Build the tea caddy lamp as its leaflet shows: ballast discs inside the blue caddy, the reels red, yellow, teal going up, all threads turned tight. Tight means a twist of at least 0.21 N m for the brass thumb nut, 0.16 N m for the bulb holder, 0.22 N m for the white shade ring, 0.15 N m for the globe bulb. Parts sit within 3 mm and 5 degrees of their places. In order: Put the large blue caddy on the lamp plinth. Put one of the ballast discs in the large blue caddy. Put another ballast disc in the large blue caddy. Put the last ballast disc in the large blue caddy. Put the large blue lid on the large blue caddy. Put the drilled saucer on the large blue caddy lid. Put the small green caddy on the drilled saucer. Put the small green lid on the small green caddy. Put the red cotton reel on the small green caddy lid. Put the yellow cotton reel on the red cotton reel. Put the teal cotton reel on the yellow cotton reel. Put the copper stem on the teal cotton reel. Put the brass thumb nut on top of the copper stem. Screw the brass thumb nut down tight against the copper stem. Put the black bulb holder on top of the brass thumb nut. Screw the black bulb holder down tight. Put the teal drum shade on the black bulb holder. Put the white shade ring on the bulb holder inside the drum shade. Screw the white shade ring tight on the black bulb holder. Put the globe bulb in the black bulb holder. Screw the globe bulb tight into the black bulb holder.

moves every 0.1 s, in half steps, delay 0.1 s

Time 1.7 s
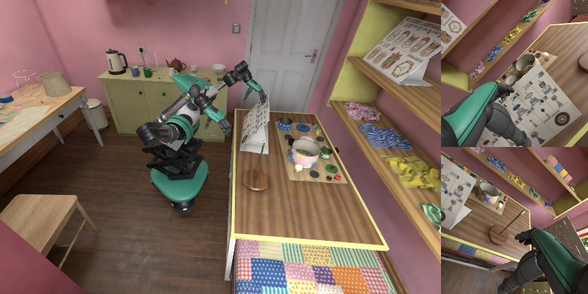C540 R501651462500600500596500471096t515488623i521606624m504606625r487607622l472604602e414659461 L556655549501600500404501529096t515512623i521394624m504394625r487393622l472396602e523652629

hold
Lt500501499i500498499
Lt500508497i500491496m500495498r500498499
Lt499515492i500484491m500490494r500492495l499495497
Lt501520487i500478485m500481487r500483489l499489492
Lt502517486m500481486r500481487l498482484
Lt500510491i500490490r500488491l499487487
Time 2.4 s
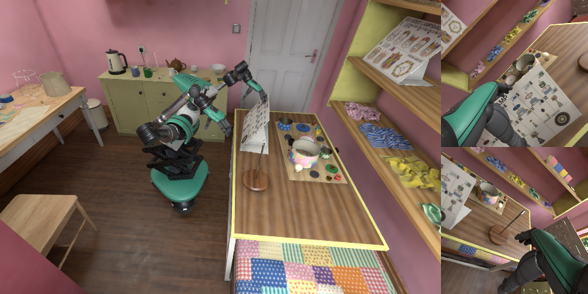C540 R501651462500600500596500471096t515488623i521606624m504606625r487607622l472604602e414659461 L556655549501600500404501529096t515526616i521381618m504384619r487385617l471391599e523652629

Li500495494m500493494r500493494
Lt499501498r500495496l499496495
Lm500499499l499497496
R496492502 L498492501r500498498
R494478501499500498500e492480502 L495476503499500498500l499497496e508500489
